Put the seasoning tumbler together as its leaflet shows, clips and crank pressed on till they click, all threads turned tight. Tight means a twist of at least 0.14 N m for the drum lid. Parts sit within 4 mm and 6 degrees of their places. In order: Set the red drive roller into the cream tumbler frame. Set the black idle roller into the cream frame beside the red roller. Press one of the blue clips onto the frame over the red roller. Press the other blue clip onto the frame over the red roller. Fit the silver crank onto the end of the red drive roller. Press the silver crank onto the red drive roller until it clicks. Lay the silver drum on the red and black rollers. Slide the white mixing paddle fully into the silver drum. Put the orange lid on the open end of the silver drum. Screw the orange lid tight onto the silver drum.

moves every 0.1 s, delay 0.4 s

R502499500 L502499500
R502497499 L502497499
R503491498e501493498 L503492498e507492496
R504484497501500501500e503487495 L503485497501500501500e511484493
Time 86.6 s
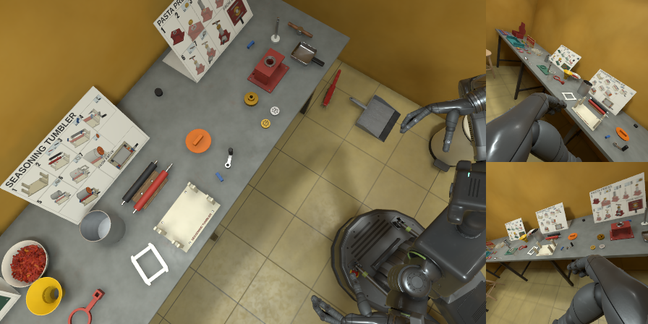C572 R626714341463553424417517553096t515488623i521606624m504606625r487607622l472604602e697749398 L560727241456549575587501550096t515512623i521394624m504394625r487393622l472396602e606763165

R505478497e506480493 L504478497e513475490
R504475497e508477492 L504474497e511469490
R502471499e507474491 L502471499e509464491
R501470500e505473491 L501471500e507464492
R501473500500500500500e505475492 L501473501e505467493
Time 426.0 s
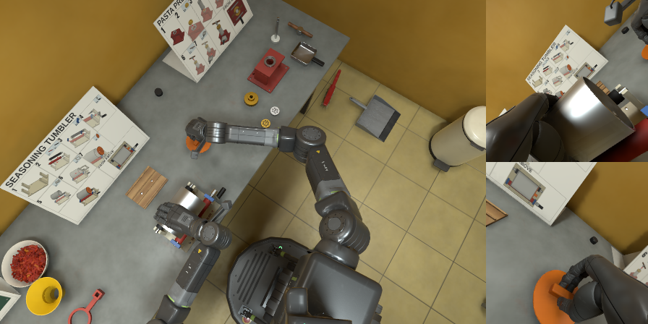C572 R454800371500600500420500559010t515533624i524558626m505558625r490542556l478542551e552746347 L445773292463593501578532447096t514511623i521394623m504397626r487396622l472395601e447746207

R510444480502479513500
R512447475499478515500
R513454471493482514500
R513467469484490509500
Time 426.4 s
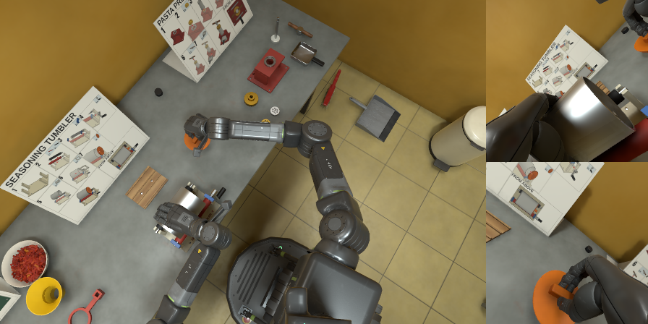C572 R455787369495600501415495553010t515533624i524557626m505558625r490543556l478542551e555742349 L445773292463593501578532447096t514511623i521394623m504397626r487396622l472395601e447746207

R513480467474500503500
R512491467467507498500i496484493
R512498468463512494500e508495500
R511501472462514491500
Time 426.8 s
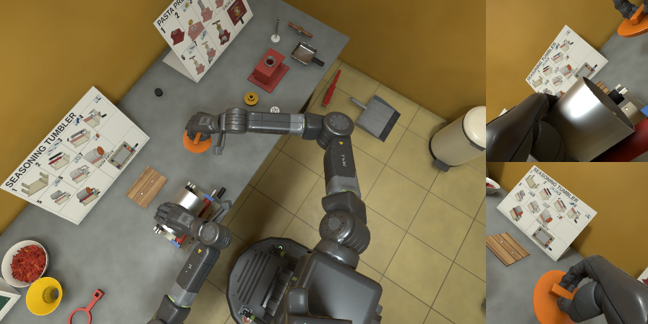C572 R459768360477597494407480531010t515533624i524557626m505558625r490543556l478542551e569734353 L446773292463593501578532447096t514511623i521394623m504397626r487396622l472395601e447746207

R510502475462516489500
R508502480464518487500
R506502485466519485500
R505502489466519483500
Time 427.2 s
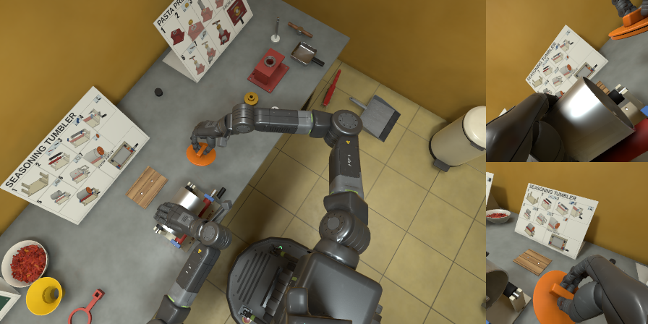C572 R464765346478587456410500545010t515533624i522558626m505558625r490543556l478542551e574731353 L445773292463593501578532447096t514511623i521394623m504397626r487396622l472395601e447746207

R504503490467519483500t503528489i499483492
R505503491467520482500
R505503491467520482500
R505503490467520482500
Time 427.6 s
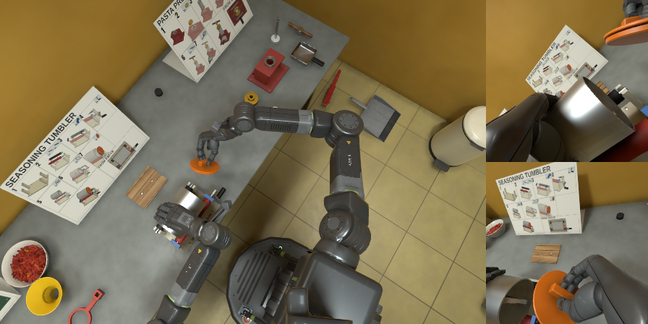C572 R467765338477562425427540555010t515533624i521558626m505558625r490543556l478542551e575731353 L445773292463593501578532447096t514511623i521394623m504397626r487396622l472395601e447746206

R505503490468519482500
R505502490469518483500
R505501491473516485500
R504501492478513488500
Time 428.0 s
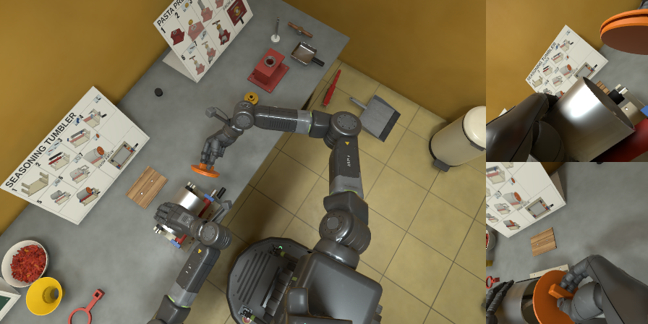C572 R469765334466531411455578544010t514532624i523557625m505558625r490543556l478542551e574732352 L445773292463593501578532447096t514511623i521394623m504397626r487396622l472395601e447746206

R503501494485509492500
R501500496491505495500
hold
hold
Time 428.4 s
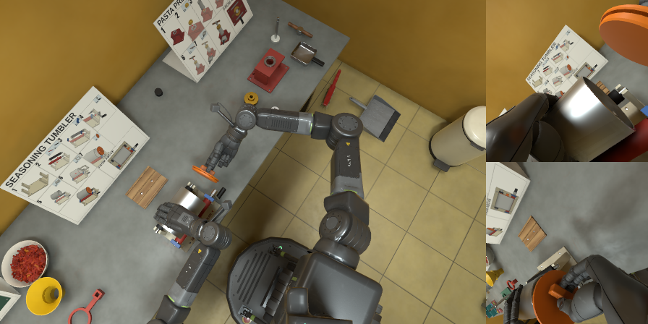C572 R470765331450506414483597517010t514532624i523557625m505558625r490543556l478542551e576734352 L446773292463593501578532447096t514511623i521394623m504397626r487396622l472395601e447746206

hold
R498501496503500504500
R496502493505500508500e505498500
R494505489510500514500
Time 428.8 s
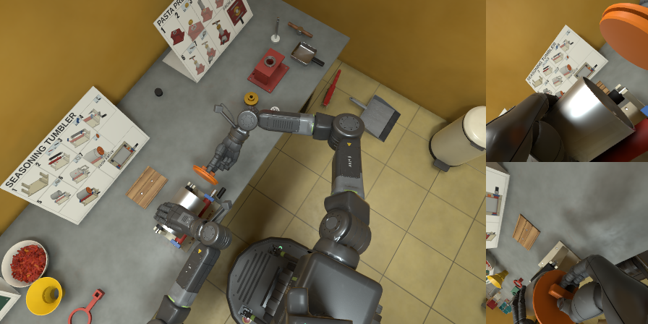C572 R471765330444500417490599507010t514532624i523557625m505558625r490543556l478542551e577734352 L445773292463593501578532447096t514511623i521394623m504397626r487396622l472395601e447746206

R491505487514500519500
R490506486518500525500
R490505486521500530500
R493504488523501533500
R494502490523500533500
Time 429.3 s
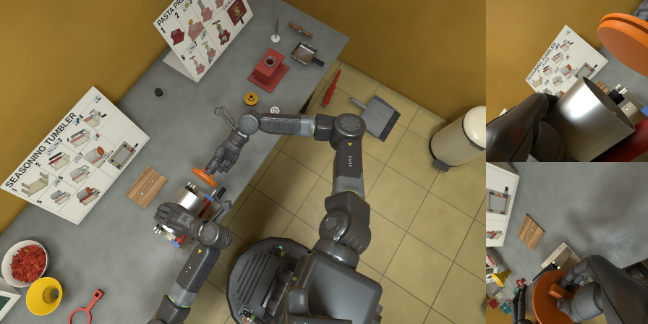C572 R469766328444500417481597513010t514532624i523557625m505558625r490543556l478542551e579734351 L445773292463593501578532447096t514511623i521394623m504397626r487396622l472395601e447746207

R495501493524500533500
R495500494524500533500
R497501495524501534500
R498501496523501534500
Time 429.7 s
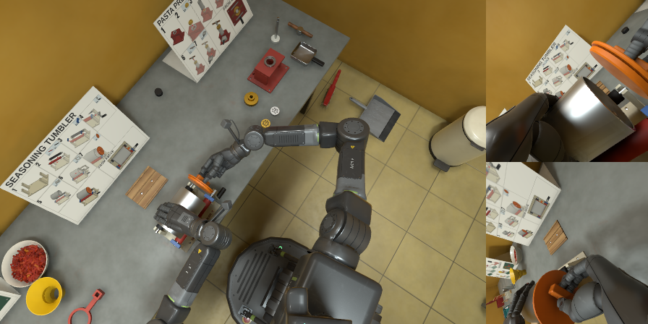C572 R466768323445500417451581532010t514532624i523557625m505558625r490543556l478542551e584738349 L446773292463593501578532447096t514511623i521394623m504397626r487396622l472395601e447746207

R498501498524501534500
R498500498524500534500
R498501497524500533500e466544446
R498500497523500533500
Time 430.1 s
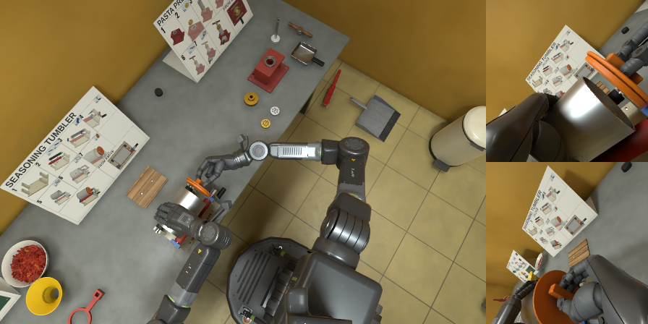C572 R464769320445500417421533552010t514532624i523557625m505558625r490543556l478542551e588756337 L446773292463593501578532447096t514511623i521394623m504397626r487396622l472395601e447746207

R498500497521500529500
R498499498518500525500
R498500498513500518500
R498500499509500513500
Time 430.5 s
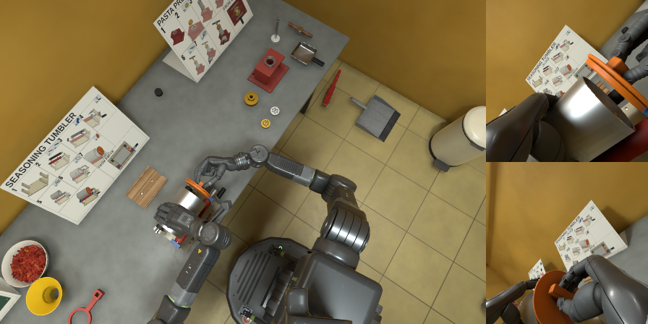C572 R464770320444500417419479555010t514532624i523557625m505558625r490543556l478542551e580779313 L446773292463593501578532447096t515511623i521394623m504397626r488396622l472395601e447746207

R499500499t503528489m500489495
R500499499502500502500
R500499499
hold
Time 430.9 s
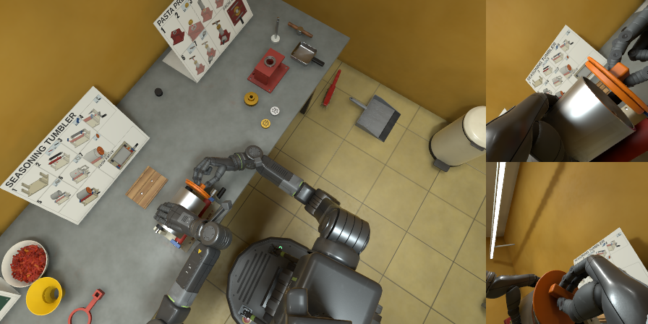C572 R464770319444500417433441545010t514532624i523557625m505558625r490543556l478542551e568785304 L445773292463593501578532447096t515511623i521394623m504397626r487396622l472395601e447746207

hold
R498499498
R497499496
R496499494
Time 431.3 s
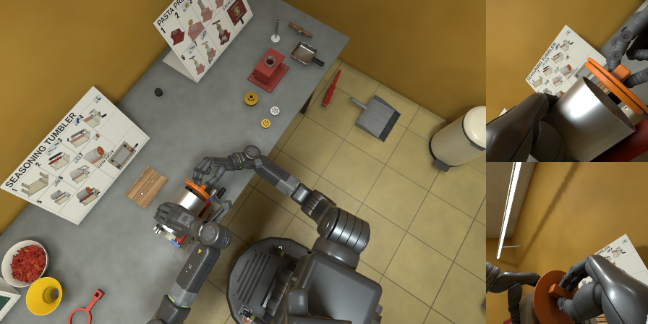C572 R464770319444500417437436543010t514532624i523557625m505558625r490543556l478542551e565785303 L446773292463593501578532447096t514511623i521394623m504397626r487396622l472395601e447746207

R495501494
R496504495
R496507496
R497507496
R497506496
